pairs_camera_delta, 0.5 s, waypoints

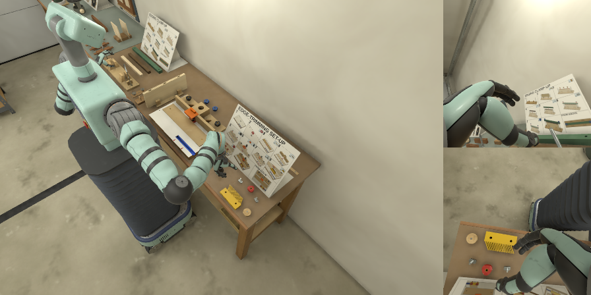R 36 110 1136, 73 44 53, -69 51 52, 56, tips 13 5 104, 18 74 105, 4 73 105. L -695 -558 1597, 51 -12 85, 0 99 14, 60, tips 12 -3 104, 18 -76 105, 4 -76 105. Base. Camera 1182, 0 -61 -80

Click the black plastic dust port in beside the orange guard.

R: position x=-42 y=-85 z=+76 rotation rx=+6.9 ry=-14.6 rz=+24.5 thumb thumb_x=+0 thumb_y=+0 thumb_z=+0 index index_x=+0 index_y=+0 index_z=+0 middle middle_x=+0 middle_y=+0 middle_z=+0 | L: position x=+1 y=+0 z=+0 grip=+1 thumb thumb_x=+0 thumb_y=+0 thumb_z=+0 index index_x=+0 index_y=+0 index_z=+0 middle middle_x=+0 middle_y=-1 middle_z=+0 | base forward=+0 left=+0 turn_left=+0.0
